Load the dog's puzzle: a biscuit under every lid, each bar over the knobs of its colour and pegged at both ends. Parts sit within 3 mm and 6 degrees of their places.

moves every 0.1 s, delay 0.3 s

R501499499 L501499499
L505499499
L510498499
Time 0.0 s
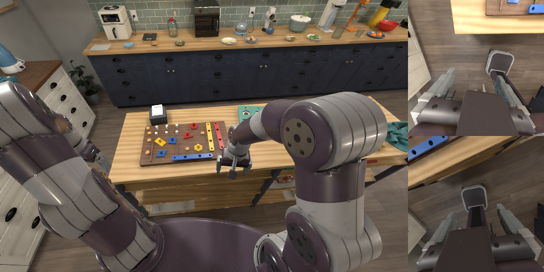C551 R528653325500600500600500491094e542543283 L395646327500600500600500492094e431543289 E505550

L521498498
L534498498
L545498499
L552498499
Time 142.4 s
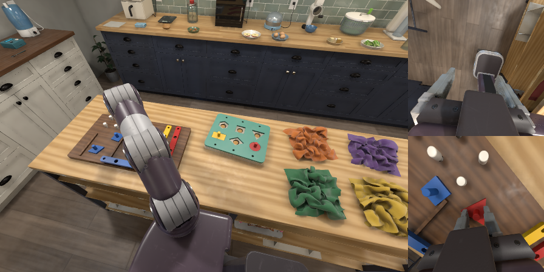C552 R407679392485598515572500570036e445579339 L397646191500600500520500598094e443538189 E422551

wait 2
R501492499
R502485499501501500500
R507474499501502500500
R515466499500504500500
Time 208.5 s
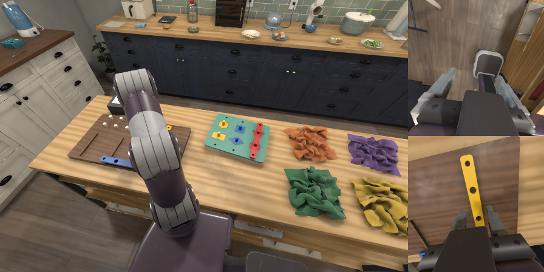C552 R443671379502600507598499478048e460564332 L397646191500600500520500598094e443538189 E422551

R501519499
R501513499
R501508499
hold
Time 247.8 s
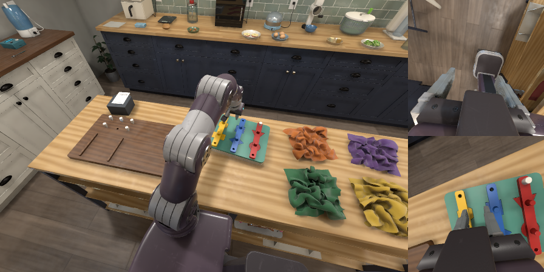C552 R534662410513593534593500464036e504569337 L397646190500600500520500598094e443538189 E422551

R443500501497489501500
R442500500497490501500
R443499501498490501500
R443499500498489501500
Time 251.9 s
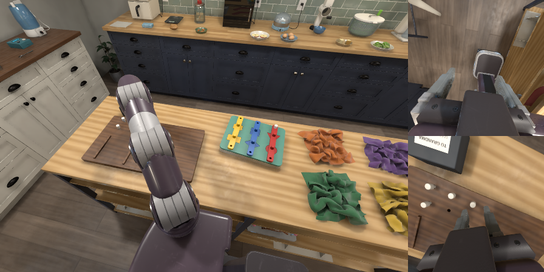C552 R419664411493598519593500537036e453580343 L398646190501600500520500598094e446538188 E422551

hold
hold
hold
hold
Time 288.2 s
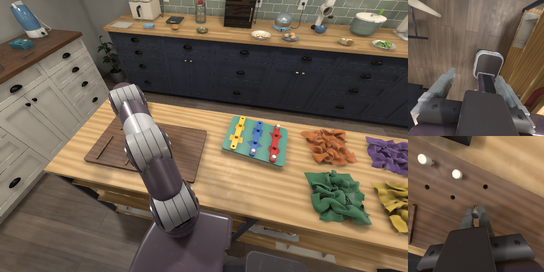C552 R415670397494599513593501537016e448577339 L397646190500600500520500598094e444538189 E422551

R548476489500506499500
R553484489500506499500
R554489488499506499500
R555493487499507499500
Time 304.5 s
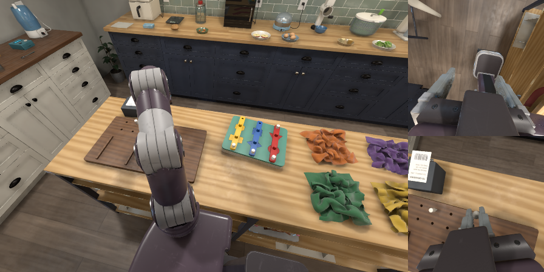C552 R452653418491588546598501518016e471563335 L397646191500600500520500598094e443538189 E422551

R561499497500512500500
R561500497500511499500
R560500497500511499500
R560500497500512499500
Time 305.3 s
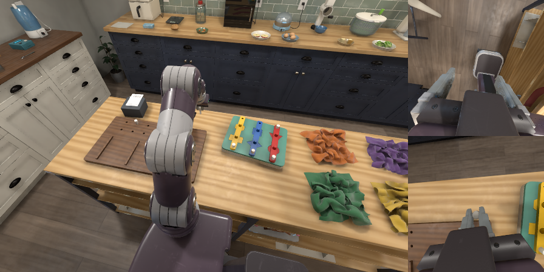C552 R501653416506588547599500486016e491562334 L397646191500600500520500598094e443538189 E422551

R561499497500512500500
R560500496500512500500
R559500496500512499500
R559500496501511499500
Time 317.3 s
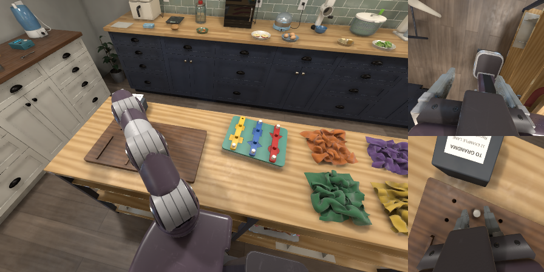C552 R400677416487594532593500537036e442594344 L397646190500600500520500598094e444538189 E422551

R501499499
hold
hold
R500499499500500500473
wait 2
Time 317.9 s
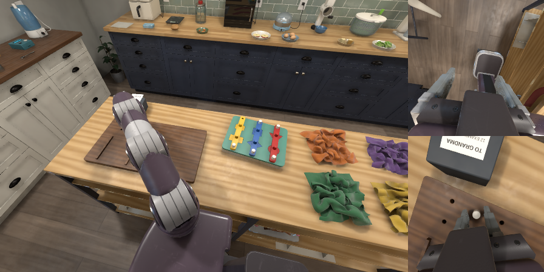C552 R400679416487594532593500537036e441596345 L397646190500600500520500598094e444538189 E422551

hold
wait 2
R501492499
R501484499
R503472499
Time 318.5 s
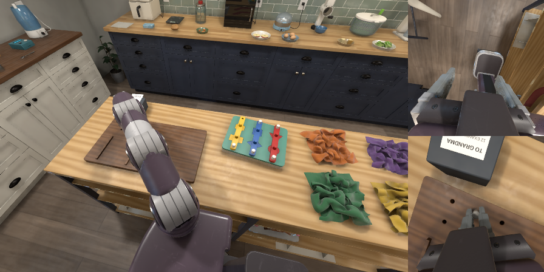C552 R400679416487594532593500537016e441596345 L397646190500600500520500598094e444538189 E422551

R507464499500501500500
R519459500500503500500
R533461500500505500500
R545468500500506500500
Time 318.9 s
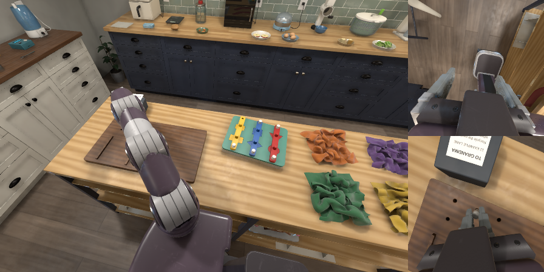C552 R401669416487594532593500537016e443589343 L397646190500600500520500598094e444538189 E422551

R553477501500507500500
R557485501499508500500
R557490501499509499500
R558494501500509499500
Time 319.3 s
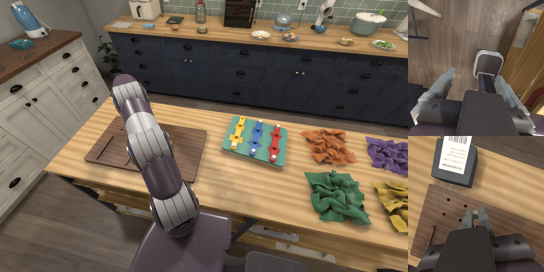C552 R417656417489594533596500529016e452575341 L397646190500600500520500598094e444538189 E422551

R559497501500508499500
R560498501500508499500
R559498501500509500500
R559499501500509500500
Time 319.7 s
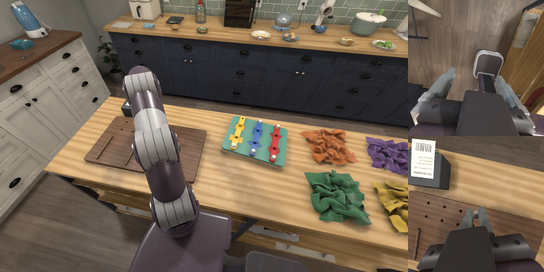C552 R441654418494594534598500518016e464568339 L397646191500600500520500598094e444538189 E422551

R558499501500508499500
R558499501500508499500
R558499501500509499500
R558499501500509500500
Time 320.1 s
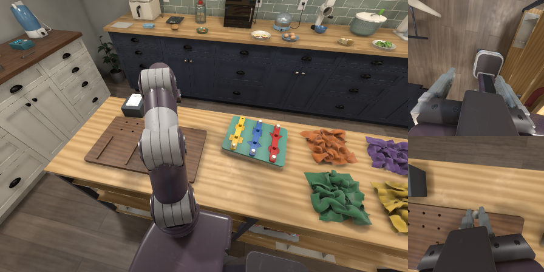C552 R465654419497594534600500506016e474566339 L397646190500600500520500598094e443538189 E422551

R559499501500509500500
R558499501500508499500
R558499501500508499500
R558499501500508499500
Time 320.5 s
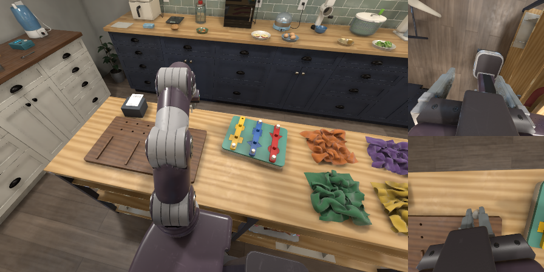C552 R489654420501594534600501494016e485566339 L397646190500600500520500598094e443538189 E422551

R557499501500509499500
R557500501500509499500
R557501501501508500500
R557502501501508500500
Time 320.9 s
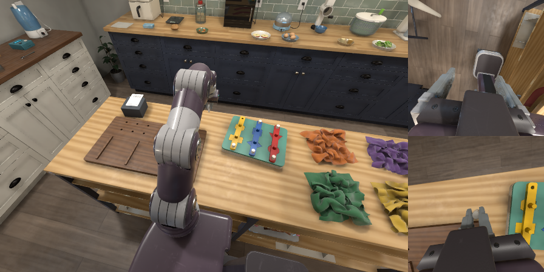C552 R513654421506594533598500482016e496569341 L397646190500600500520500598094e443538189 E422551

R556503501500508499500
R556507501500508499500
R554511501501508499500
R545516501501507499500
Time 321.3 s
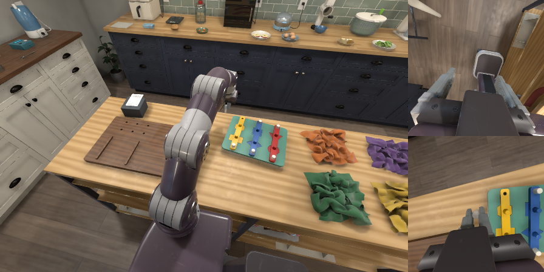C552 R536655421509594532596501471016e507576343 L397646190500600500520500598094e443538189 E422551

R535519501501506499500
R520518500
R508513500
R501506500
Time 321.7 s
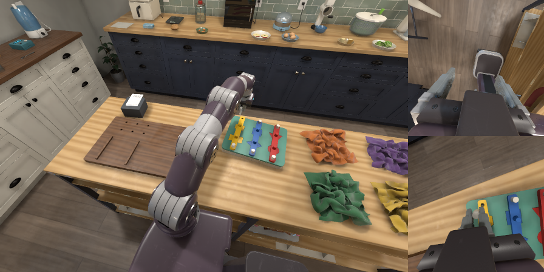C552 R555661422513594532592501462016e517588345 L396646190500600500520500598094e443538189 E422551

hold
R498499499
hold
hold
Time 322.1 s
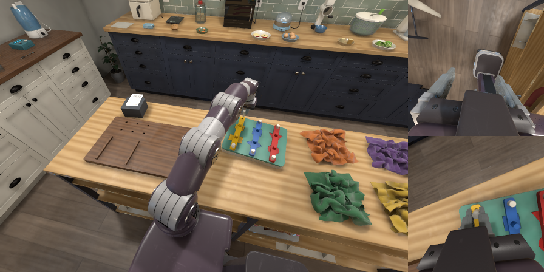C552 R558665422513594532592500461016e518591346 L397646190500600500520500598094e443538189 E422551

hold
hold
hold
R498499499
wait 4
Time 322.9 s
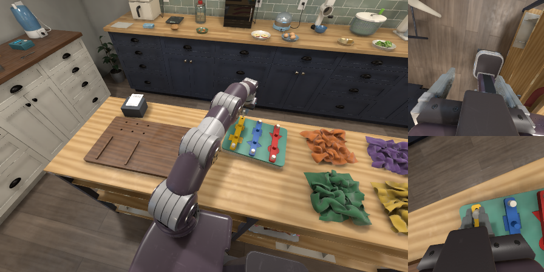C552 R557665422513594532592500461016e518591346 L397646190500600500520500598094e443538189 E422551

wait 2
R499499499499500500500
R499501499
R499503500499500500500
R500504500
R500504499
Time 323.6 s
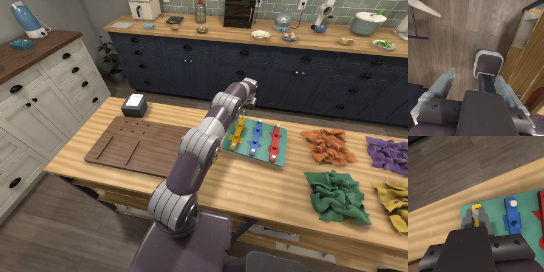C552 R557665422513594531592500461016e518591346 L397646190500600500520500598094e443538189 E422551

R499503499500500500500
R499504499
R499504499
R500505499
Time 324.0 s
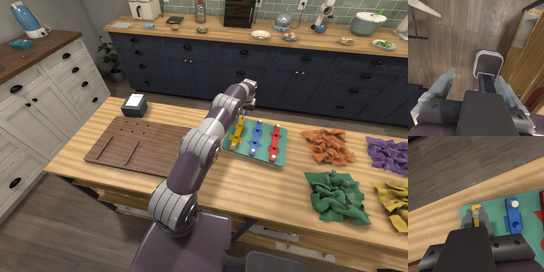C552 R557667422513594530592500461016e518593346 L397646190500600500520500598094e443538189 E422551

R500505499
R500505499
R499504499
R499504499
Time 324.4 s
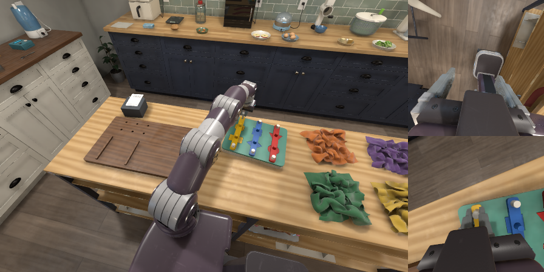C552 R557670422513594530592500461016e518595347 L397646190500600500520500598094e443538189 E422551

R499504499
R500504499
R499504499
R499505499
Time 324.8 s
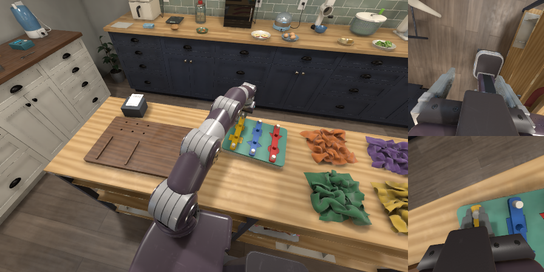C552 R557672422513594530592500461016e518596347 L397646190500600500520500598094e443538189 E422551

R499505499
R499505499
R499504499
R499503499
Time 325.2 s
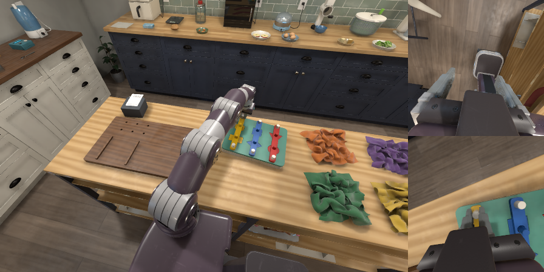C552 R557675422513594530592500461016e519597347 L397646190500600500520500598094e443538189 E422551

hold
hold
hold
R499499500500500500500
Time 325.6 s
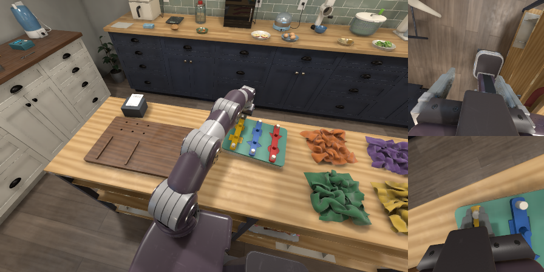C552 R557676423513594531592500461016e519598348 L397646191500600500520500598094e443538189 E422551

hold
hold
hold
R499499499
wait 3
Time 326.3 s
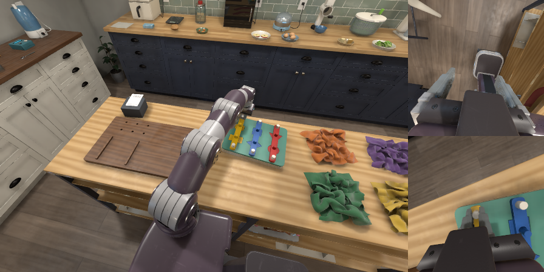C552 R557676422513594530592500461016e519598347 L397646190500600500520500598094e443538189 E422551

R499499499500500500520
hold
hold
hold
R500497499
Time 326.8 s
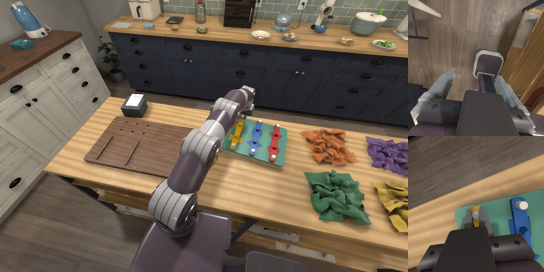C552 R557676422513594530592500461036e518598347 L397646190500600500520500598094e443538189 E422551

R500494499
R500488499
R499476499
R498464498499500501500
R496454495
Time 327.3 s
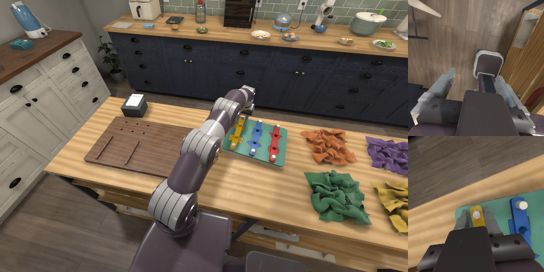C552 R557674422513594531592500461036e518596347 L397646190500600500520500598094e443538189 E422551

R494450490
R489450482498500500500
R486455474497500501500
R484463465496500502500
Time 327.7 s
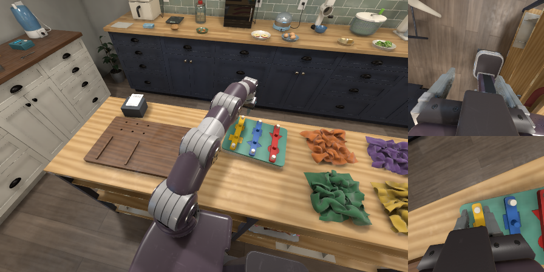C552 R556659421513595530592500461036e517585344 L396646190500600500520500598094e443538188 E422551

R486474456496500502500
R493485449495500502500
R501493446494500503500
R511498448494500503500
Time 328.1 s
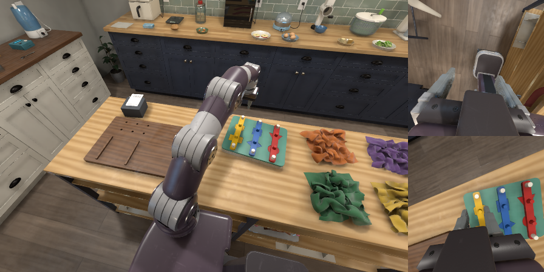C552 R551643410512596527592500461036e512567334 L397646190500600500520500598094e443538189 E422551

R519500452494500502500
R522500461495500502500
R521500470496500501500
R516500480497500501500
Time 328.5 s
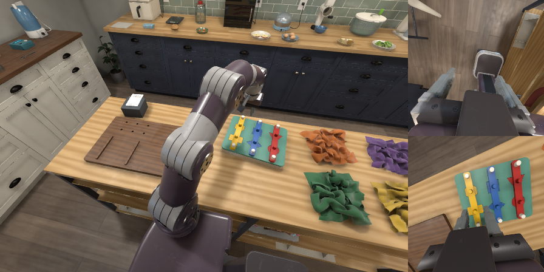C552 R553640389509597521592500461036e513558323 L397646191500600500520500598094e443538189 E422551

R509500488
R504499494
hold
hold
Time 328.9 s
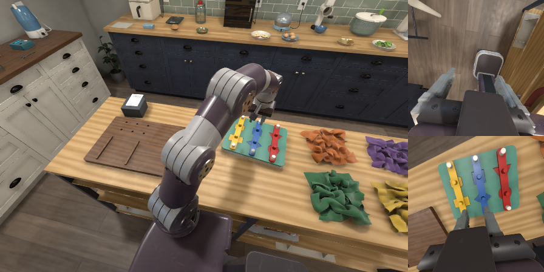C552 R561640378507598516592500461036e516558320 L397646191500600500520500598094e443538189 E422551

hold
hold
hold
hold
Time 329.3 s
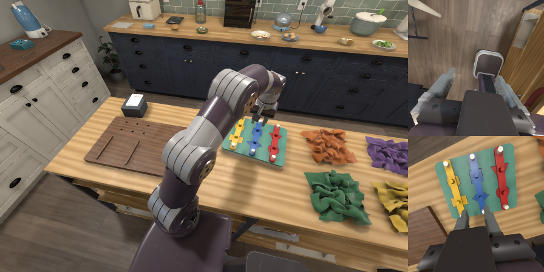C552 R562640378507598516592500461036e516558320 L397646191500600500520500598094e443538189 E422551

hold
hold
hold
hold
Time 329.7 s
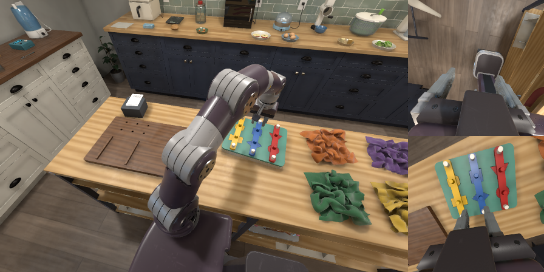C552 R562640378507599516592500461036e516558320 L397646191500600500520500598094e443538189 E422551

hold
hold
hold
hold
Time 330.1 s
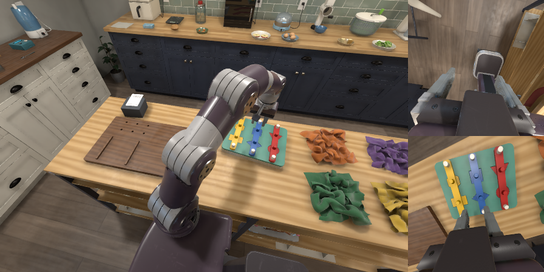C552 R562640378507599516592500461036e516558320 L397646191500600500520500598094e443538189 E422551

done
